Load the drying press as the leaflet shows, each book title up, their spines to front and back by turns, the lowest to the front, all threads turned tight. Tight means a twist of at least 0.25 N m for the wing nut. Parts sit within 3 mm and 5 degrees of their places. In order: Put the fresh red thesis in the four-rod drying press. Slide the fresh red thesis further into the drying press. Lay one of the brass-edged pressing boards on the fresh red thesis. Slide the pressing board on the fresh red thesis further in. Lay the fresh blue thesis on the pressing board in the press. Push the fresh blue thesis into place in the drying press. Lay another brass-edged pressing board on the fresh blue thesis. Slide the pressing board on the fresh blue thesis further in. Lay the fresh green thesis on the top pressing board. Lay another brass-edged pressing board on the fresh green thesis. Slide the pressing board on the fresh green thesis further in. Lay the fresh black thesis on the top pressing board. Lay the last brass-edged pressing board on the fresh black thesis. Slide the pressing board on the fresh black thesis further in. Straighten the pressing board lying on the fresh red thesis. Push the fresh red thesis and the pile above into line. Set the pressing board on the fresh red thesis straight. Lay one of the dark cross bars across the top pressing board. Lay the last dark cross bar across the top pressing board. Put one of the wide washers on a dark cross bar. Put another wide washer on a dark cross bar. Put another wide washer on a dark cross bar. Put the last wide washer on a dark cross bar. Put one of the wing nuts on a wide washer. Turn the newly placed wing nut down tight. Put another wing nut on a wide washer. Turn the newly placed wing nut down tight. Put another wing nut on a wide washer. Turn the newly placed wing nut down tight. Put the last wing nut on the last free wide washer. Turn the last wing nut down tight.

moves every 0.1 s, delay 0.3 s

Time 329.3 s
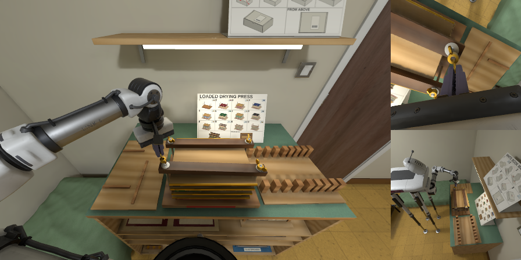C539 R469593334500600499420500440003e418545260 E500539

R503503497
R501504498
R500505499
R500506500
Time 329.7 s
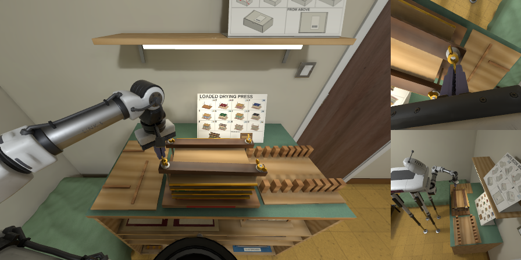C539 R471594332500600499420500440003e418545260 E500539

R500506501
R500505500
R500505500
R500506500
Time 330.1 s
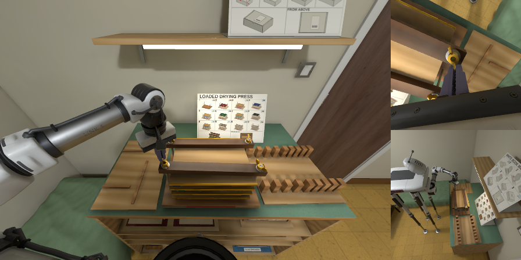C539 R471596332500600499420500440003e417546260 E500539

R500506500
R500505500
hold
R500500500
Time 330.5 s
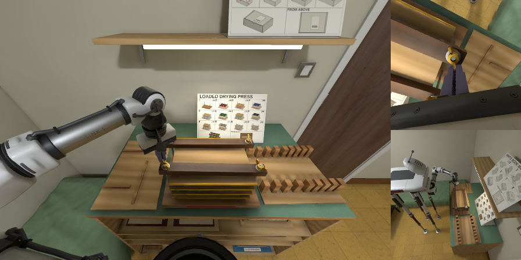C539 R471598332500600499420500440003e417547260 E500539

hold
hold
hold
hold
hold
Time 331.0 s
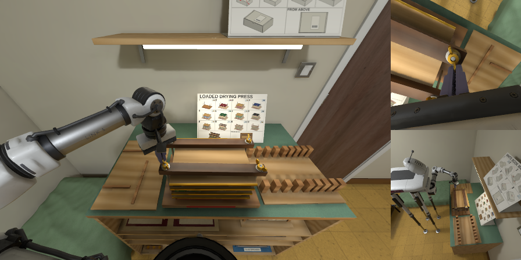C539 R471598332500600499420500440003e417548260 E500539

R502500501500507500500
R503500502500515500500
R504500503500520500500
R504500502500520500500
R504500502500520500500
R504500502500520500500e499506506
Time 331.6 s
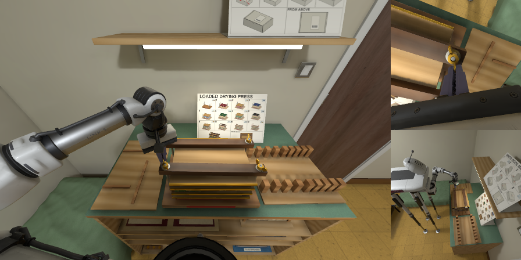C539 R471598332500600499413500451003e417549261 E500539

R504500502500520500500e500505507
R504500502500520500500e499506506
R504500501500520500500
R504500501500520500500
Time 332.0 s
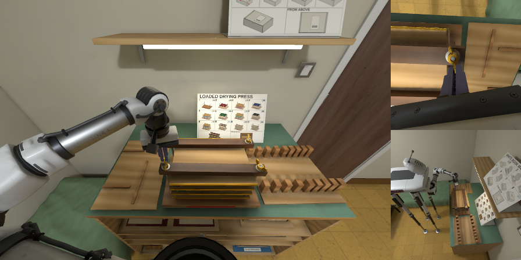C539 R473598333500600499403500477003e416552264 E500539

R505500501500520500500
R505500501500520500500e500505506
R504500500500520500500e501497501
R504500500500519500500e503490499
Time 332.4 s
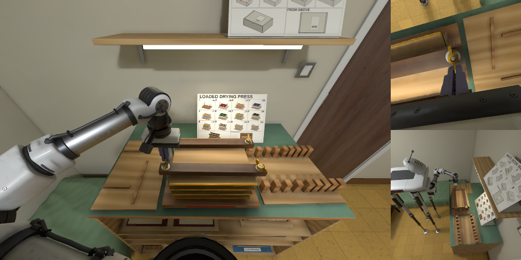C539 R474598333500600500400500505003e415555266 E500539

R504500500499519500500e502492500
R504500500499519500540
R503500500500513500540
R501500501500505500540
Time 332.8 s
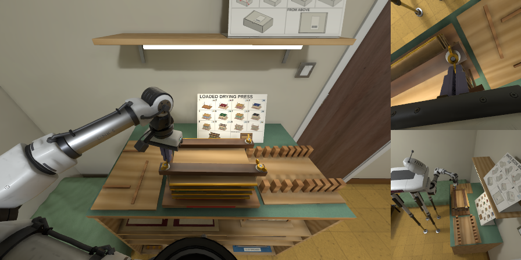C539 R476598333500600500405500532003e416555267 E500539

R501500501500500500540
R501500501500499500540
R500500500500500500540
R499500500500500500530
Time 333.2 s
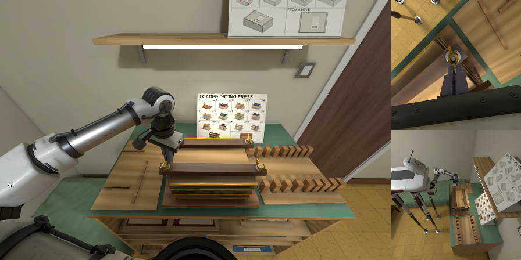C539 R477598332500600499411500545008e416556268 E500539

hold
hold
hold
hold
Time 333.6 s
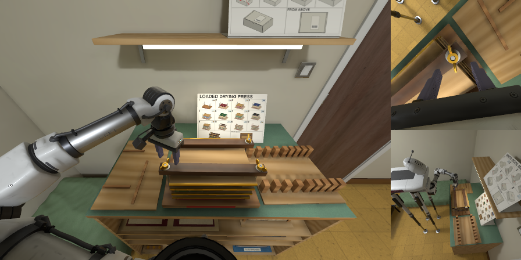C539 R477598333500600499411500545060e416555268 E500539

hold
R508505497500498500500
R517510494500495500500
R526508494500493500500
R529503493500493500500e507489514
R522500483500493500500e504489502
R512500473500493500500e498493487
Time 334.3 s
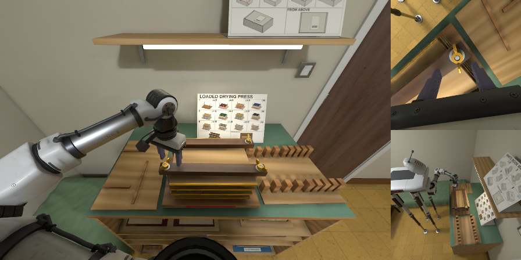C539 R480600331500600499409500542060e416555269 E500539

R496500469500493500500e493500473
R483500474500493499500e491505464
R473500488500493499500
R471500505500493500500
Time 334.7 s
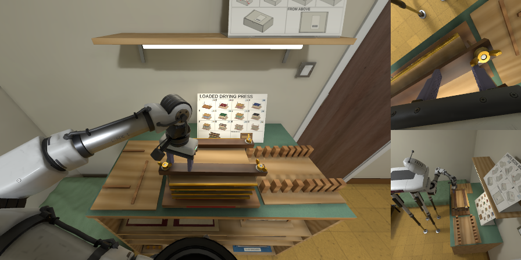C539 R488601325499600499406499533060e417552270 E500539

R479500523499493500500
R491500534499493501500
R507500536500493501500
R520500529501493501500e512487535
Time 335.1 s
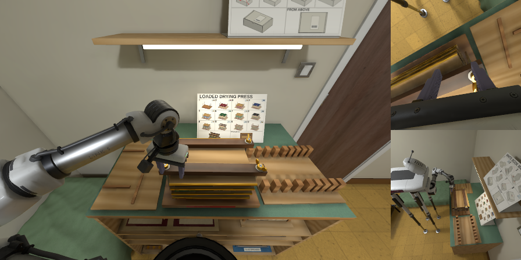C539 R480601320500600500403500524059e414554259 E500539

R528500512501493500500e511486525
R528500494501494500500e508487513
R520500478501494499500e502492496
R507499469500493500500
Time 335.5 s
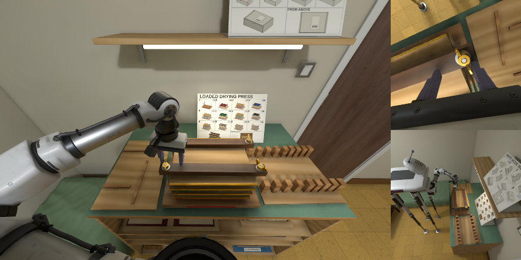C539 R481601332500600499401500514060e417552269 E500539

R491499471500493500500
R479500479500493500500
R472500497500493499500
R472500514499493500500
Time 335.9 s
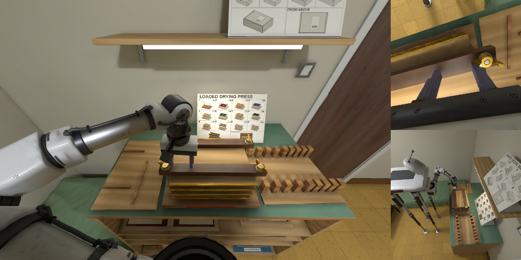C539 R488601326499600500400499505060e418548269 E500539

R482500529499493500500
R495501536500493501500e507493525
R511501533501493500500e511489531
R522500522500493500500
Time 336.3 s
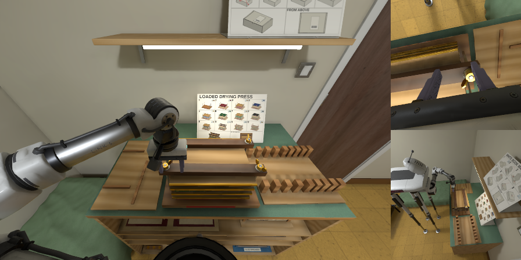C539 R479601324500600500400500495060e416551260 E500539

R528499503500493500500
R527500486501493500500e504500511
R516500473501494500500e495511496
R502500468500494500500e490513482
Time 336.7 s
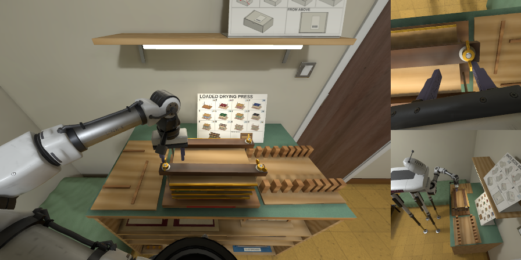C539 R482601335500600499401500485061e419548271 E500539

R485499474500493500500e490509471
R475499486500493500500e491507470
R471500505499493500500e493506481
R473501521499493500500e498503497
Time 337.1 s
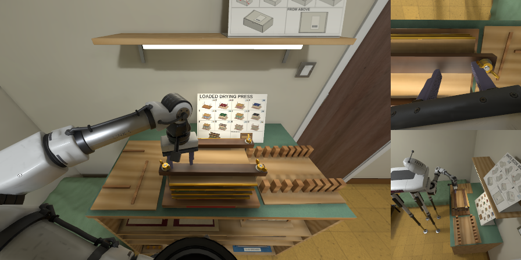C539 R488601327500600500403500476060e418550270 E500539

R484501533500493500500e504498515
R498500536500493500500
R515500528500493501500
R526500514501493501500
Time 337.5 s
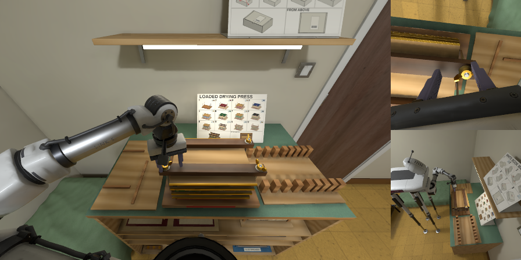C539 R478601327500600499406500466060e416552263 E500539

R529500495501493500500
R525500480501494500500e503490499
R511500471500494500500e498492484
R496499470500493499500
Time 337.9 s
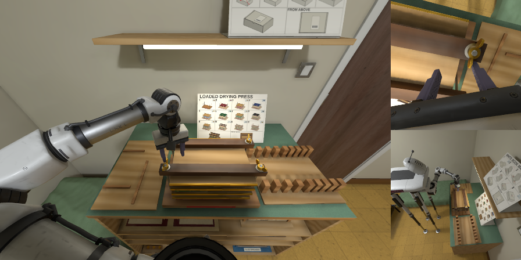C539 R482601338500600499410499457061e419550273 E500539

R480499479500492499500
R470500493500493499500
R469500511499493500500
R473501522499493501500
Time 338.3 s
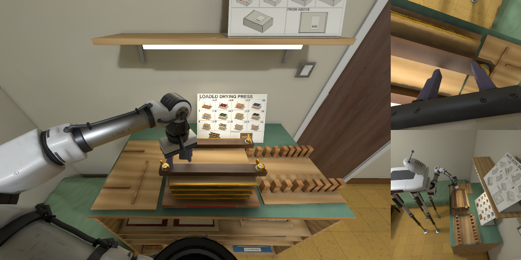C539 R487601328500600500414500449060e419547269 E500539

R484500510e501498499
R493500491e499498487
R499499485500500500500e498498485
hold
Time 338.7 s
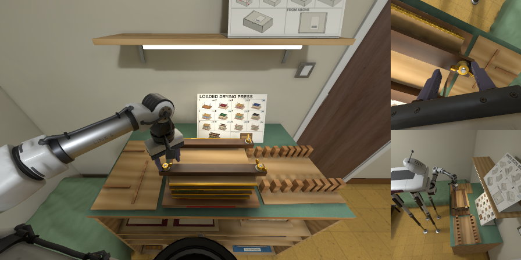C539 R476601330501600500420500441060e416550263 E500539

hold
hold
hold
R500500500500500500497
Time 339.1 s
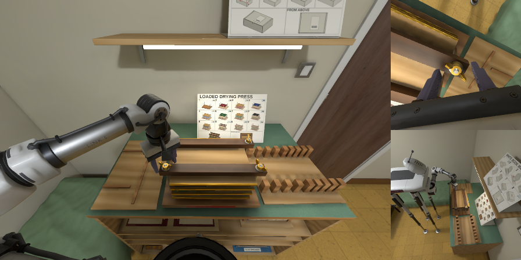C539 R474601327500600499420500440060e416549259 E500539

hold
hold
hold
hold
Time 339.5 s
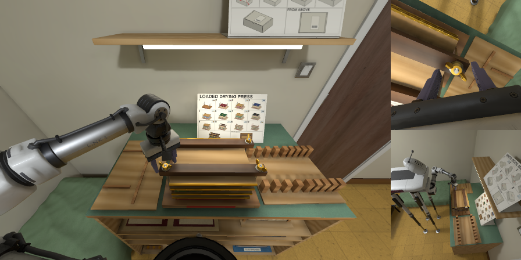C539 R474601327500600499420500440060e416549259 E500539

R500500500500500500497
hold
R500500500500500500497
hold
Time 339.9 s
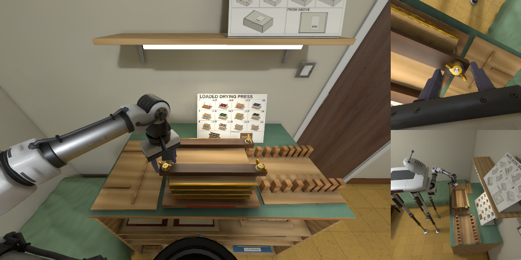C539 R474601328500600499420500440057e416549259 E500539

R500500500500500500497
hold
R500500500500500500497
hold
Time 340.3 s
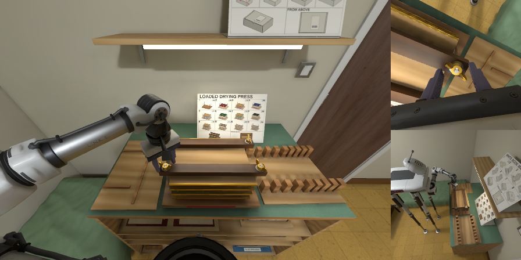C539 R474601327500600499420500440051e416549259 E500539

R500500500500500500497
hold
R500500500500500500497
hold
